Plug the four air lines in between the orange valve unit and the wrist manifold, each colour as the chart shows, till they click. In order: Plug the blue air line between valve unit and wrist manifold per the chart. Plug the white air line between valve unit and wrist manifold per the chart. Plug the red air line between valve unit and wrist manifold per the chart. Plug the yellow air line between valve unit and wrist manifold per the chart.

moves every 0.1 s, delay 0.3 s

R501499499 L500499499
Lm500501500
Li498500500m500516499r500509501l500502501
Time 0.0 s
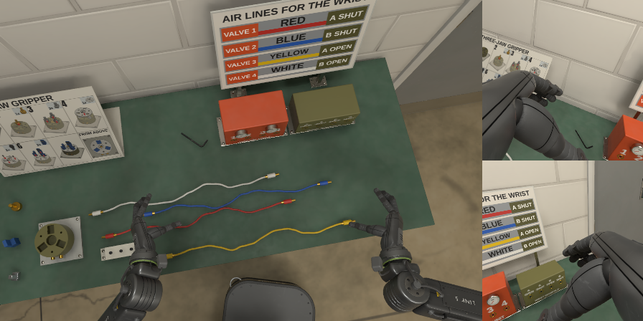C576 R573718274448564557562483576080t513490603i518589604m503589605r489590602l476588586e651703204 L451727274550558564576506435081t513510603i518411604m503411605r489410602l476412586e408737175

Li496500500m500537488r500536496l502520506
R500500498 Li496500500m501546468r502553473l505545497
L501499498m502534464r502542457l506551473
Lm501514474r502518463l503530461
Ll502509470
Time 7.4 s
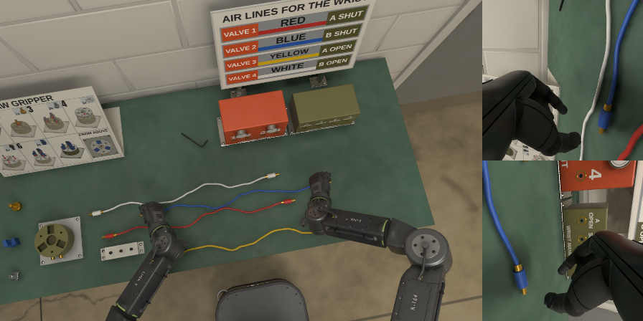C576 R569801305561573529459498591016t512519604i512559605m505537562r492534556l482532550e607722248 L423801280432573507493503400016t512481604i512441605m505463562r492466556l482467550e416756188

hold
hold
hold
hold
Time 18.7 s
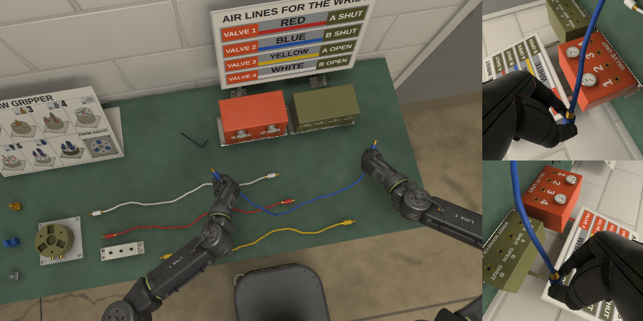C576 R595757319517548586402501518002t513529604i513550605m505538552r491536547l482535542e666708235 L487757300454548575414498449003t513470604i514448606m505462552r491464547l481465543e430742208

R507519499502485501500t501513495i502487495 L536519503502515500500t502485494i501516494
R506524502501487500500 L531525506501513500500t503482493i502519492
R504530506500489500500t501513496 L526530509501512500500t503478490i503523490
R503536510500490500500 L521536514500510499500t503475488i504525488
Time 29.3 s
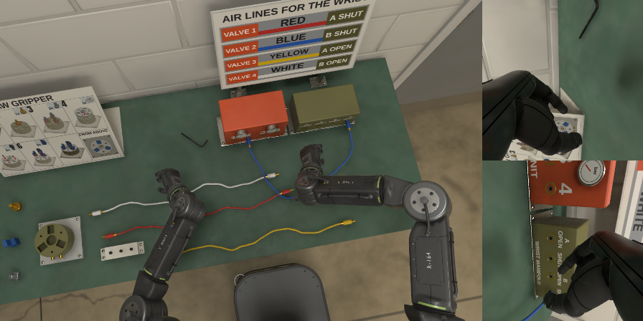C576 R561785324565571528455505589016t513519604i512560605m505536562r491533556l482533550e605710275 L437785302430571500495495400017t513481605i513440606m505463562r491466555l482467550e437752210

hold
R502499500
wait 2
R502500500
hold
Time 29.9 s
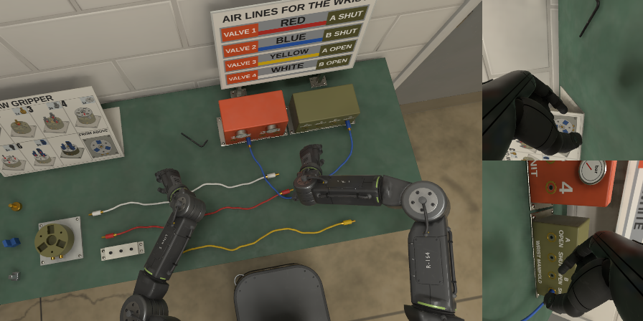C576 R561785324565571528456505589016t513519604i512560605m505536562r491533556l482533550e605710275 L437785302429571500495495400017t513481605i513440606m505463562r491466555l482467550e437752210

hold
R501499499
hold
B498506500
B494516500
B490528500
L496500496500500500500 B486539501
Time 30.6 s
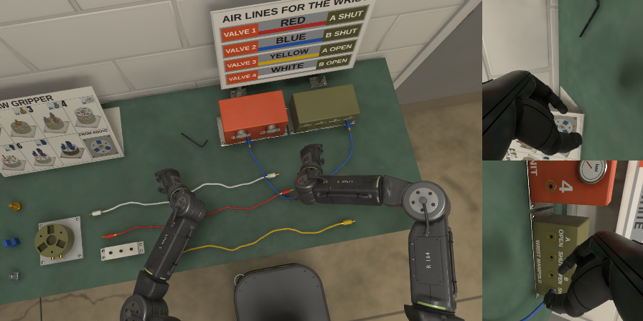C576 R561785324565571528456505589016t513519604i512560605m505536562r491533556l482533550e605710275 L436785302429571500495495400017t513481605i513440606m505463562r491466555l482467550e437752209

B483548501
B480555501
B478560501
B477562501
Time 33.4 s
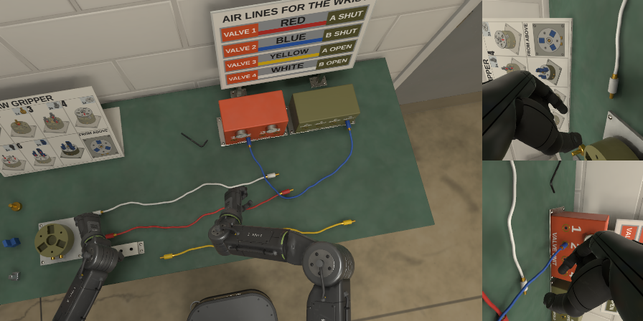C576 R503785291565571528455505589016t513519604i512560605m505536562r491533556l482533550e548710242 L379787270429571499496494400017t513481605i513440606m505463562r491466555l482467550e382754178

L501525519501501500500
L501519514
L501511508
hold
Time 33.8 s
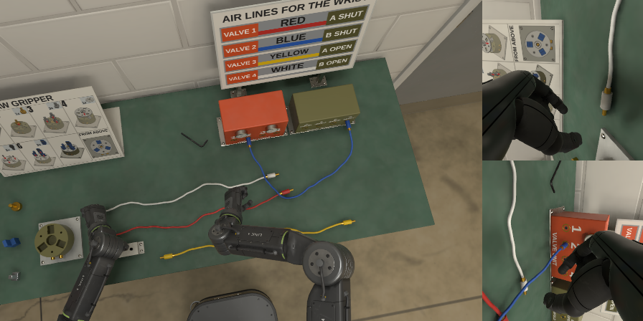C576 R503785291565571528455505589016t513519604i512560605m505536562r491533556l482533550e548710242 L378798278429571499496494400017t513481605i513440606m505463562r491466555l482467550e389757184

hold
L501500499
hold
hold
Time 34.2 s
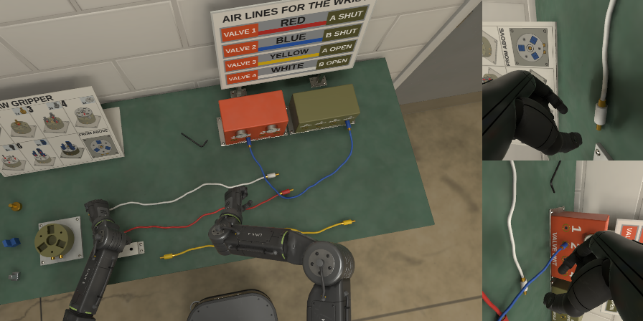C576 R503785291565571528455505589016t513519604i512560605m505536562r491533556l482533550e548710242 L378802281429571499495494400017t513481605i513440606m505463562r491466555l482467550e391757186

L501507499
L501514500
L501522500
L501525499
L501523499
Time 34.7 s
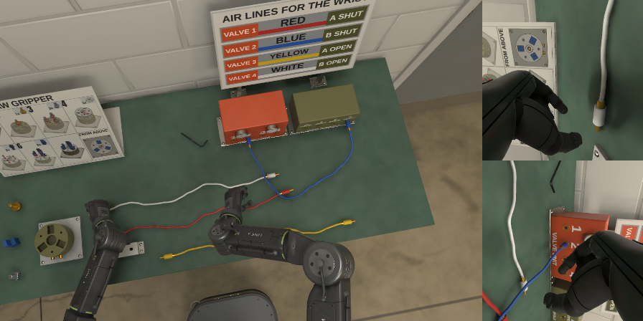C576 R503785291565571528455505589016t513519604i512560605m505536562r491533556l482533550e548710242 L379804281429571500495495400017t513481605i513440606m505463562r491466555l482467550e391758186

L501519499
L500513499
L501510499
hold
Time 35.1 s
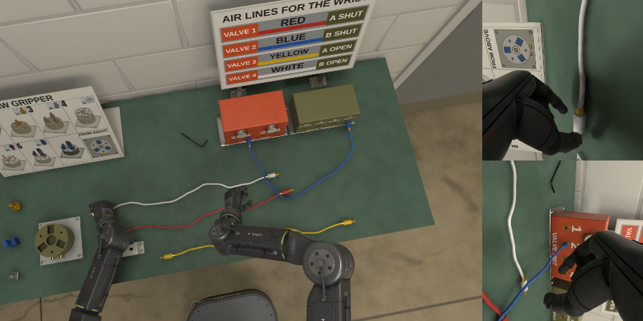C576 R503785291565571528455505589016t513519604i512560605m505536562r491533556l482533550e548710242 L379811282429571499495495400017t513481605i513440606m505463562r491466555l482467550e394760187

hold
hold
hold
Lt500494500i501506500
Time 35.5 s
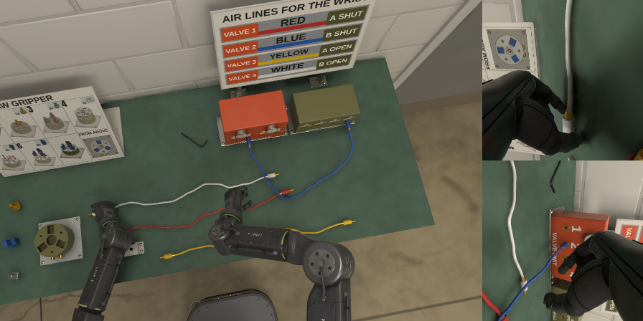C576 R503785291565571528455505589016t513519604i512560605m505536562r491533556l482533550e548710242 L379814282429571500495495400017t513481605i512440605m506463562r491466555l482467550e395761187

hold
Lt500494500i501507500
Lt500494500i501508500
Lt499495499i501508499
Lt499494499i501510499
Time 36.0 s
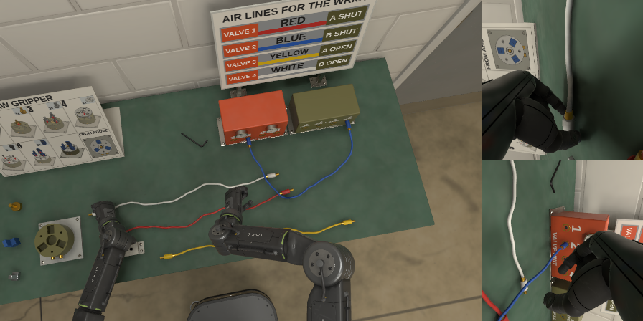C576 R503785291565571528455505589016t513519604i512560605m505536562r491533556l482533550e548710242 L379814282429571500495495400011t513476605i512443606m506463562r491466555l482467550e395761187

Lt500495500i501509499
Lt501490497i502514496r500500499
Lt503480491i505524489m500500497r500500498l501500498
Lt504472485i506531483r500500497
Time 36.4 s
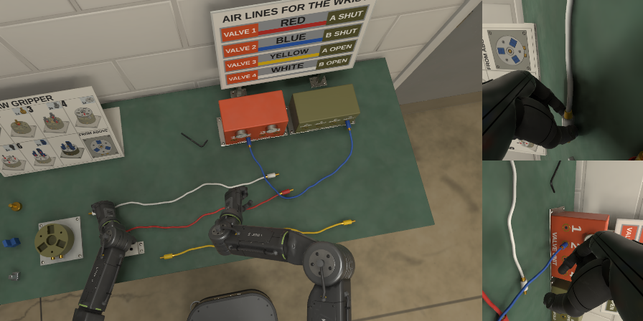C576 R503785291565571528455505589016t513519604i512560605m505536562r491533556l482533550e548710242 L379814282429571500495495400005t512472605i512447607m506463562r491466555l482467550e395761187

Li506529485l501500498
Lt504471486i506529485m500500497r500500498l501500498
Lr500500498
Lm500500497r500500498l500500498
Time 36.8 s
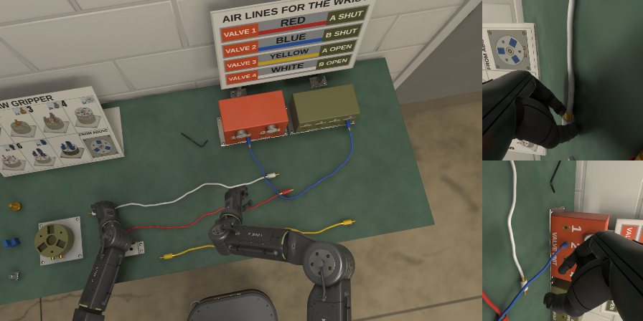C576 R503785291565571528455505589016t513519604i512560605m505536562r491533556l482533550e548710242 L379814282429571500495495400002t513471604i513450606m506463559r491466553l482467548e395761187

hold
Lm500500498r500500498l500500498
L500499498
L499496498m500500498r500499498l500499498
L496493499
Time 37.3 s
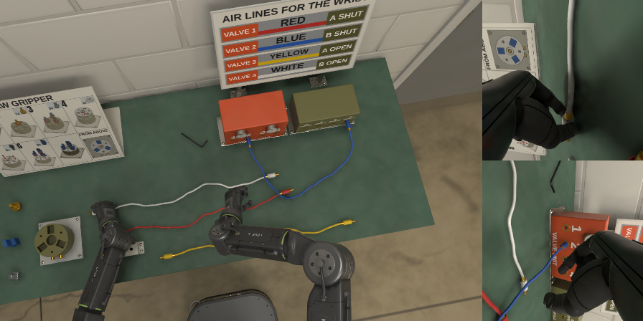C576 R503785291565571528455505589016t513519604i512560605m505536562r491533556l482533550e548710242 L379814282429571500495495400002t513471604i513450606m506463555r492467550l482467545e395761187

L491489500t503474488i505526487m500499498
L484488501t502482494i503518493r500499499l500499499
L476490502t502486496i502514495
L468494504t502486495r500499499
L463497505t502485495r500499499
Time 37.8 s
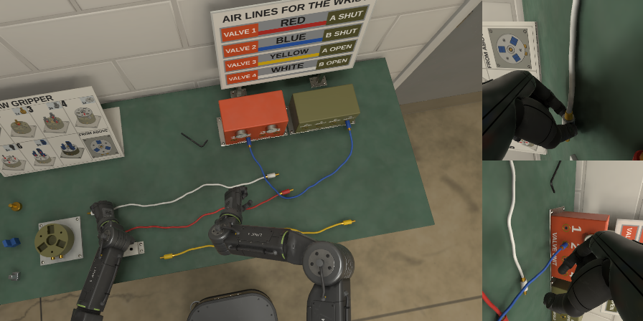C576 R503785291565571528455505589016t513519604i512560605m505536562r491533556l482533550e548710242 L377812282429571500495495400003t513471604i513450606m506462553r492466548l482466543e394760187

L463498505
L465498504t502482493i503517493
L470498503t503479492i504520492
L476498502t503476490i504522490
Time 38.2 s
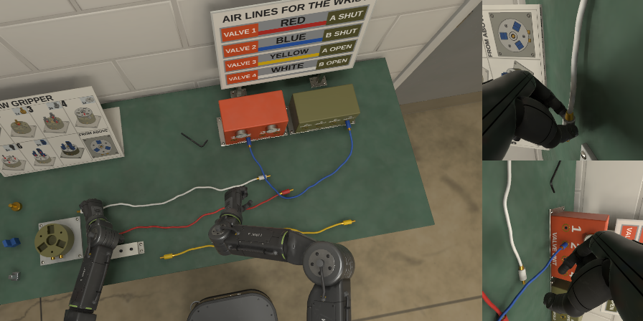C576 R503785291565571528455505589016t513519604i512560605m505536562r491533556l482533550e548710242 L366810284429571499495494400004t513472605i513450606m506462553r492464547l482465543e392757188

L482498501t503474488i505525488
L488498501t502481492i503517493
L492498500t502485495i502514495
hold
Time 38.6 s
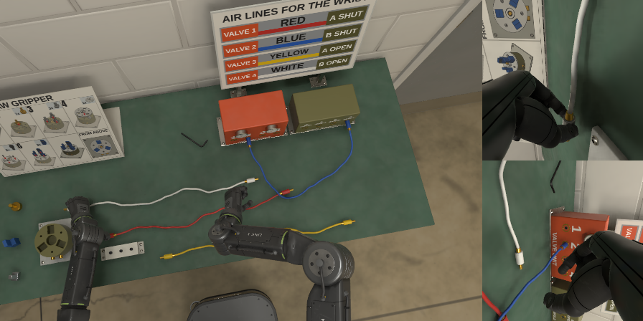C576 R503785291565571528455505589016t513519604i512560605m505536562r491533556l482533550e548710242 L357810285429571500495495400003t513471605i513450606m506462553r492464547l482465543e392754191

hold
hold
hold
hold
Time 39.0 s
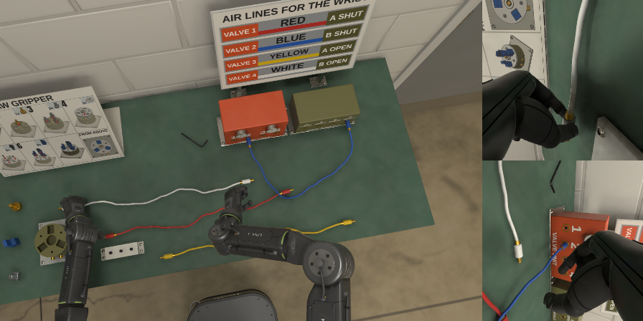C576 R503785291565571528455505589016t513519604i512560605m505536562r491533556l482533550e548710242 L354810285429571500495495400004t514472605i513449606m506462553r492464547l482465543e392754191

hold
L502499499
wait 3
R500506506
R499515513
R498526522
R497535528500501500500
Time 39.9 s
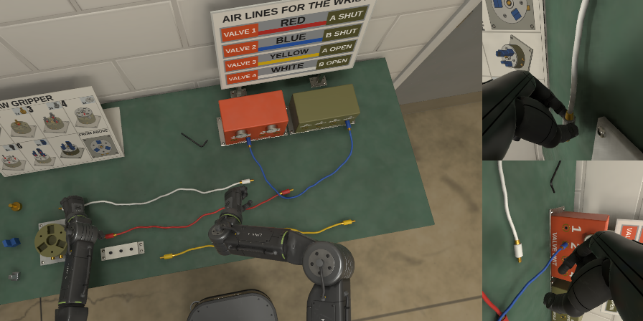C576 R503785291565571528455505589016t513519604i512560605m505536562r491533556l482533550e547710242 L355810285429571500495495400004t514472605i513449606m506462553r492464547l482465543e392754191

R497543532
R497547532e474547493
R498546525501500501500e478550490 L501498498
R499541518e482547488
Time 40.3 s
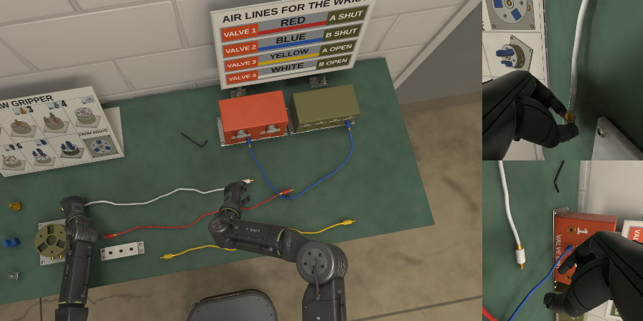C576 R502795300565571527456506590016t513519604i512560605m505536562r491533556l482533550e542718242 L355810286429571500495495400004t514472605i513449606m506462553r492464547l482465543e392754191

R501533510
R502526505
R502519501
R501513500
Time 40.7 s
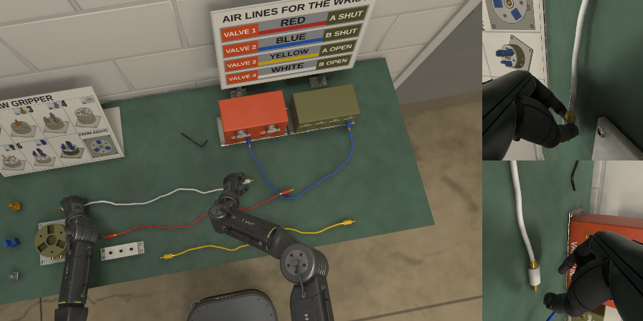C576 R501808307565571527457506590016t513519604i512560605m505536562r491533556l482533550e536732239 L355810285429571500495495400004t514472605i513449606m506462553r492464547l482465543e392754191

R501507499501500500500
R501503499
hold
R501501499
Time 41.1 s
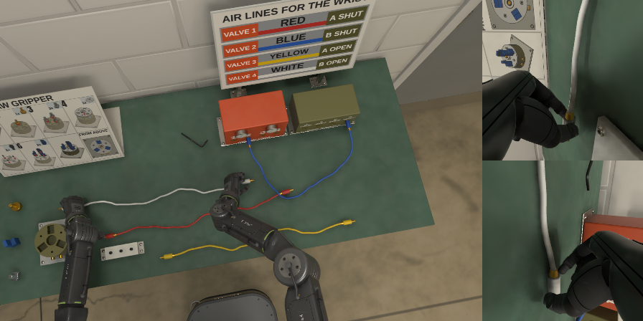C576 R501813308565571527456506590016t513519604i512560605m505536562r491533556l482533550e533737237 L355810285429571500495495400004t514472605i513449606m506462553r492464547l482465543e392754191

hold
hold
hold
Rt500504500i501496500
hold
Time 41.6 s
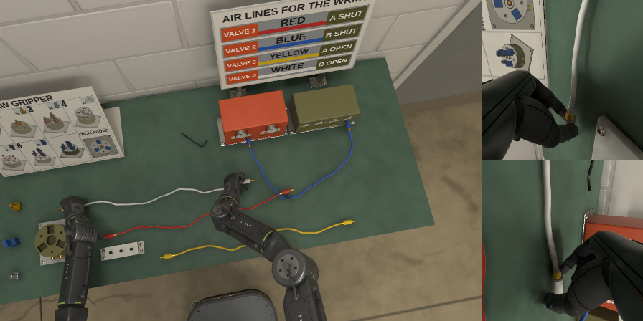C576 R501814308565571528457505590016t513519604i512560605m505536562r491533556l482533550e533737237 L355810285429571500495495400004t514472605i513449606m506462553r492464547l482465543e392754191

Rt500504500
Rt500503500i501495500
Rt500503500
Rt500503500i501495500
Rt500503500i501494500
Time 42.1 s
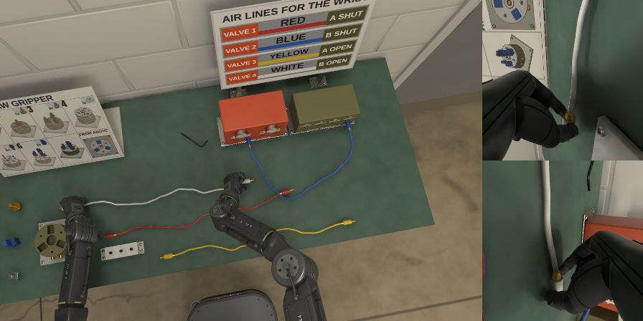C576 R501814308565570528456505590011t513523604i512558605m505536562r491533556l482533550e533737237 L355810285429571500495495400004t514472605i513449606m506462553r492464547l482465543e392754191

Rt500503500i501493500 Lt500484494i502514495
Rt499503500i501492499
Rt499503500i501491499
Rt499503500i501491499
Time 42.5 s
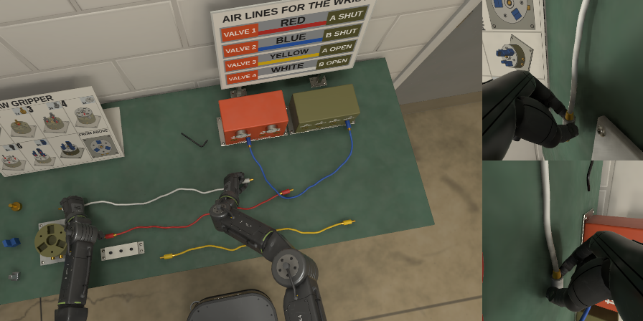C576 R501813308565570528456505590006t513527604i512556606m505536562r491533556l482533550e533737237 L355810285429571500495495400004t513471605i513449606m506462553r492464547l482465543e392754191

Rt500504499i501491498
Rt502515494i503481492m500500498r500500498l500500498
Rt504525488i506472486m500500497l501500498
Rt504528486i506472485r500500497l501500498
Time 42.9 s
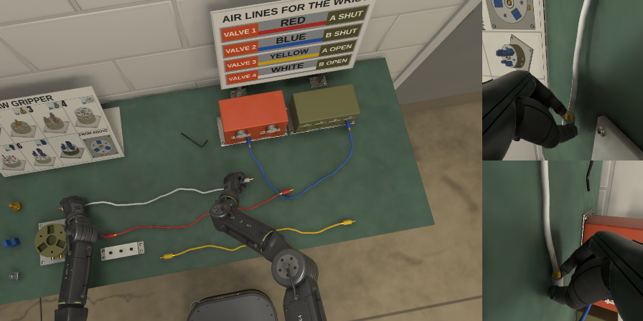C576 R501813308565570528456504590004t512528605i513553607m505536562r491533556l482533550e533737237 L355810285429571500495495400003t512471605i513449606m506462553r492464547l482465543e392754191

Rm500500497l501500498
Ri506472486r500500498 Lt502485494
Ri506472485m500500497r500500498l500500498
Rr500500498l500500498
hold
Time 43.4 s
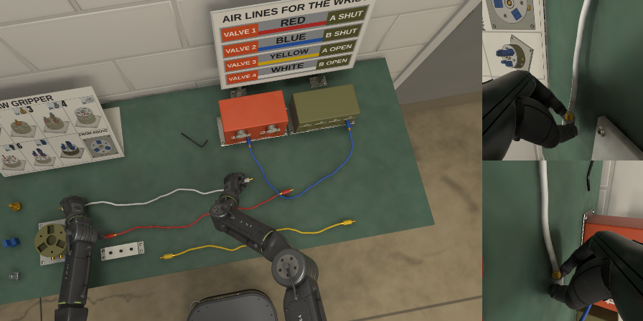C576 R501813308565570528456505590001t513530604i513551606m506536558r492533553l483533547e533737237 L355810285429571500495495400003t512471604i513449606m506462553r492464547l482465543e392754191

R502499498m500500497r500500498l500501498 L502496499
R502495497 L502492498
R502488496500499500500 L502486497500501501500
R502479496t502524489i505474488m500501499r500501498l500501499 L502479494e487493492
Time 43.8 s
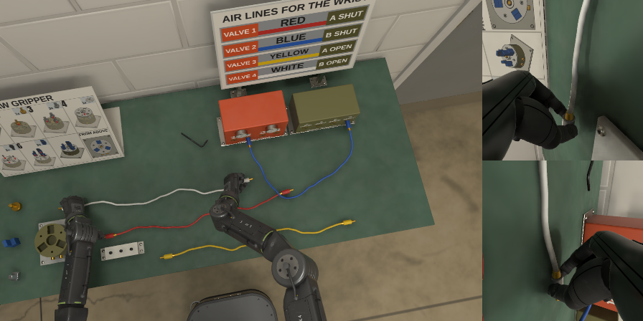C576 R501813308565570528456505590001t513530604i513551606m506536555r492533550l482533545e533737237 L355810285429571500495495400003t513471604i513449606m506462553r492464547l482465543e392754191

R502470494501498500500t501515494i503482493m500501499 L502471492501503501500
R502463493501496500500t501513495i503485494m500501499l500501499 L503463490501504501500
R502457491502494499500r500501499 L504457487501507501500t503482493i503517494
R502453489503491499500t501517494i503482493e525466508 L505452486502509502500t503479492i503520492
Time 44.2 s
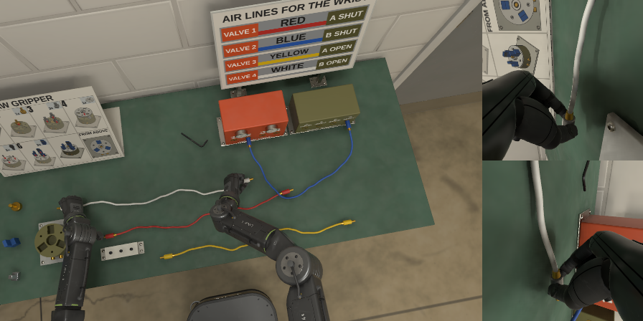C576 R501809307565570529455505589002t513530604i513551606m506537553r492534548l482535543e537733239 L355805284429570501494495400003t513471604i513449606m506462553r492464547l482465543e388752188

R502451488503489498500t502520492i503479491r500501500 L506450484502512503500t503476490i504522490
R502451486503487498500t503523490i504477490r500501500 L507451483502513504500t503475488i500526487
R501454486502487497500t503526488i505475488 L507454483501514504500t508475487i496528484
R500459487502487497500t504528487i505472486 L507458485501514504500t512474487i502530484
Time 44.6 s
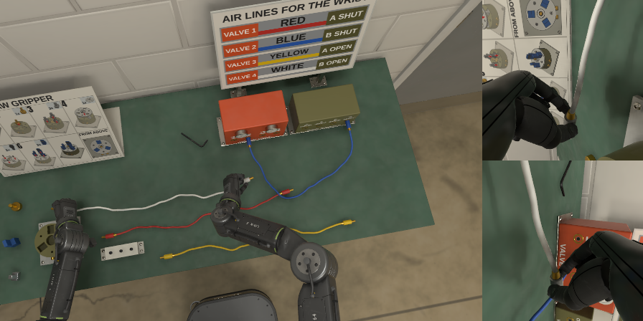C576 R501793304562569538446502584002t513529604i513551605m506538552r492535547l482535543e545723241 L356789280428568510484497401000t509467603i520450606m506462553r492464547l482465543e379748180

R500465489502488497500 L507463487501514503500t513473486i504529485
R500470491502489497500 L506469489500512503500t513472486
R500475492502490497500e511482499 L506475491500511503500
R500481493501492497500 L505480492500509503500
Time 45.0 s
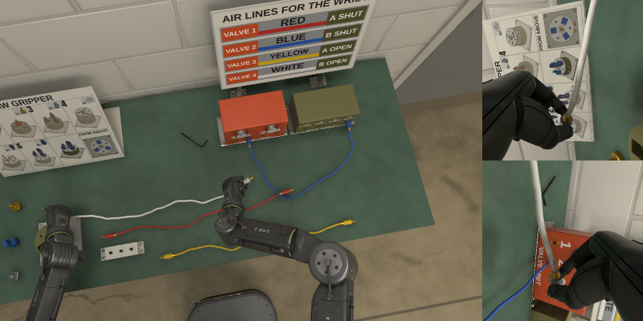C576 R501780300558566548435502576002t514530604i513551606m506538552r492536547l482535543e553714241 L358776276427565522469497405002t511470604i514449606m506462553r492464547l482465543e372742172

R500486494501494498500t502520491i504479491r500501499 L504485494500507502500t503474488i505525488
R500490496500496499500t501512495i502486495 L503490495t497483493i503517493r500499500
R500494497500497499500 L502493497t494488496i502514495
L502496498500501500500t493488496
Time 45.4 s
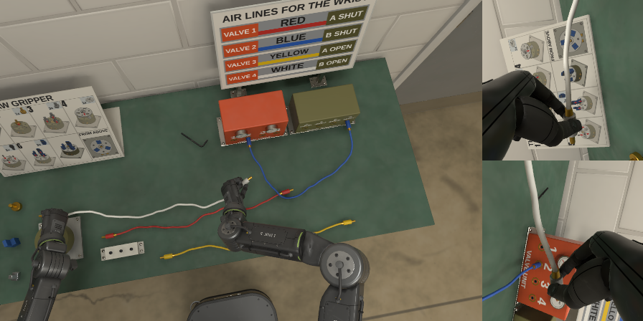C576 R500774299556563554429503570002t514529604i513551606m506538552r492536547l482535543e557709241 L360770274428563529460496408000t522469604i513449606m506462553r492464547l482465543e368737168

Ri502487495
hold
hold
hold
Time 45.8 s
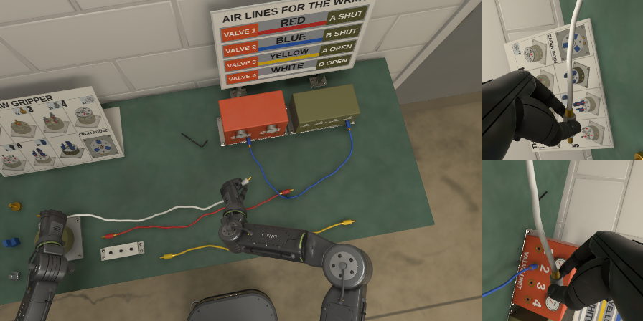C576 R500773298555563555427504569003t514529604i513551606m506538552r492536546l482535543e558708241 L360769274428563530459496409003t517470605i513449606m506462553r492463547l482465543e368736167

B501497500
B503487500
R502499500 B507474500
R505500501500500501500 B510462501
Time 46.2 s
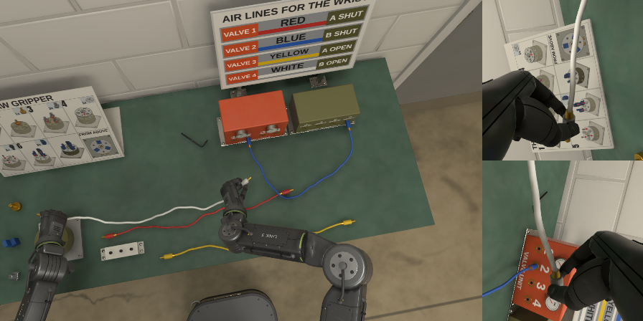C576 R500773299555563555427504569003t514529604i513551605m506538552r492536546l482535543e558708241 L360769274428563530459496409003t515471605i513449606m506462553r492463547l482465543e368736167

B513452501
B516443501
B517437501
Lt498486495 B518434501
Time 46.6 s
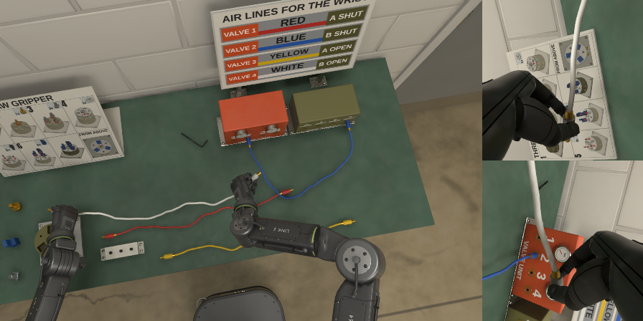C576 R516773306555563555427503568003t514529604i513551605m506538552r492536546l482535543e571708247 L376769281428563530459496409003t515471605i513449606m506462553r492463547l482465543e381736173

B517435501
B517438501
B515444500
B513452500
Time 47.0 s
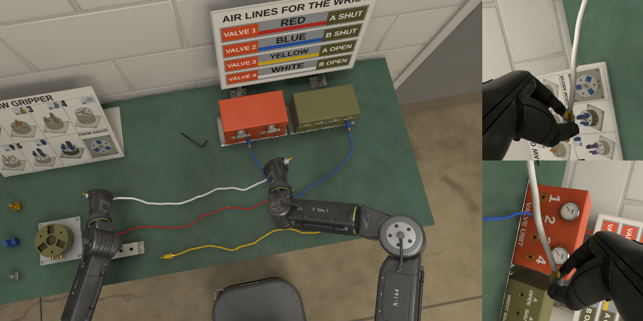C576 R540773318554563555427503568003t514529604i513551605m506538552r492536546l482535543e595708259 L400769293428563529459496409003t514471605i513449606m506462553r492463547l482465543e405736184

B510463500
B507476501
R497498497 B503489500
hold
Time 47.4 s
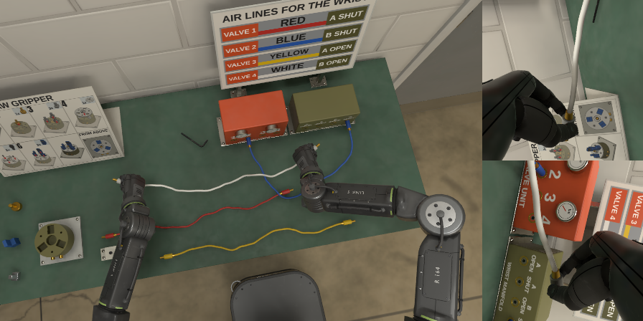C576 R557773326554563555427503568003t514529604i513551605m506538552r492536546l482535543e614708268 L417769301428563529459496409003t514471605i513449606m506462553r492463547l482465543e424736193

hold
hold
hold
hold
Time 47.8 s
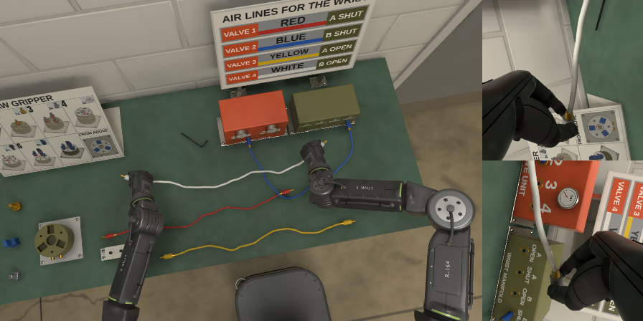C576 R558773326555563556427503568003t514529604i513551605m506538552r492536546l482535543e616707269 L417769301428563529459496409003t513471605i513449606m506462553r492463547l482465543e426736194

hold
hold
hold
hold
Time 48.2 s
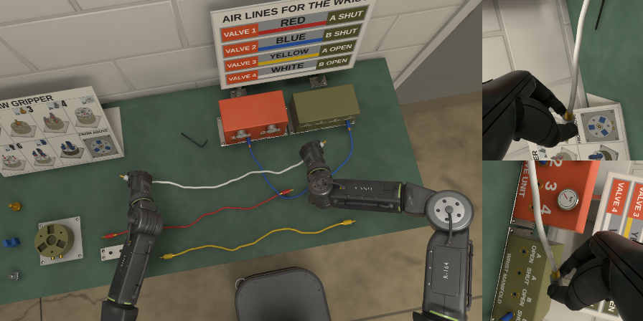C576 R559773327554563555427503568003t514529604i513551605m506538552r492536546l482535543e616708269 L418769302428563529459496409003t513471605i513449606m506462553r492463547l482465543e427736194

hold
hold
hold
hold
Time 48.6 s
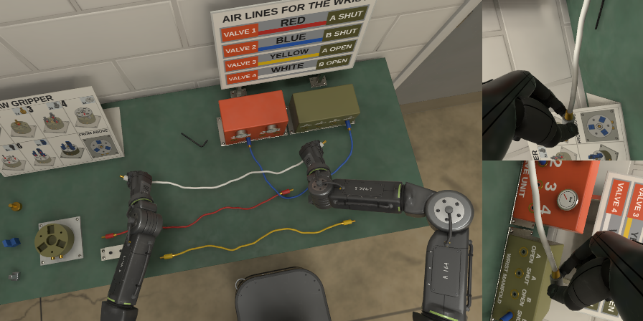C576 R558773327555563555427503568003t514529604i513551605m506538552r492536546l482535543e616708269 L418769301428563529459496409003t513471605i513449606m506462553r492463547l482465543e426736194

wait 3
R502498498500499500500 L505498499500501500500
R503497498501498500500 L509497499500502501500
R505495497501497499500t500513496 L515495498501503501500
R506493496502495499500 L520494498501505502500
